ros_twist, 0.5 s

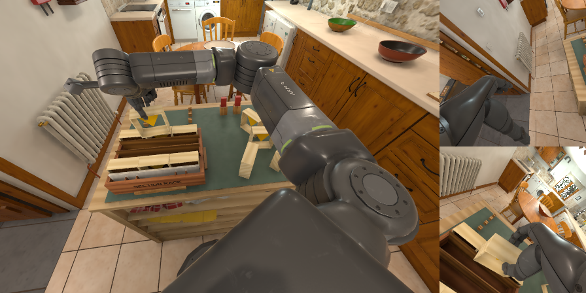R 556 -112 270, 10 -6 -99, 92 -38 11, 41, tips 15 19 124, 23 75 126, 6 75 125, -10 40 58, -20 38 57. L 460 430 530, 0 0 -100, -100 0 0, 96, tips 15 12 123, 21 -106 124, 4 -106 125, -13 -107 122, -28 -104 102. Base. Head -38 50. Camera 55 -46 604, 50 -39 -77, -61 -79 0

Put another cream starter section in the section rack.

right_twist: {linear: {x: 0.068, y: 0.177, z: -0.038}, angular: {x: -0.01, y: -0.06, z: -0.23}}
right_gripper: {position: 0.026}
right_thumb: {thumb_x: 0.000, thumb_y: 0.000, thumb_z: 0.000}
right_index: {index_x: 0.000, index_y: 0.000, index_z: 0.000}
right_middle: {middle_x: 0.000, middle_y: 0.000, middle_z: 0.000}
right_ring: {ring_x: 0.000, ring_y: 0.000, ring_z: 0.000}
right_little: {little_x: 0.000, little_y: 0.000, little_z: 0.000}
left_twist: {linear: {x: 0.000, y: 0.001, z: 0.000}, angular: {x: 0.00, y: 0.00, z: 0.00}}
left_gripper: {position: 0.096}
left_thumb: {thumb_x: 0.000, thumb_y: 0.000, thumb_z: 0.000}
left_index: {index_x: 0.000, index_y: 0.000, index_z: 0.000}
left_middle: {middle_x: 0.000, middle_y: 0.000, middle_z: 0.000}
left_ring: {ring_x: 0.000, ring_y: 0.000, ring_z: 0.000}
left_little: {little_x: 0.000, little_y: 0.000, little_z: 0.000}
cmd_vel: {linear: {x: 0.000, y: 0.000}, angular: {z: 0.000}}
head: {pan: 0.00, tilt: 0.00}
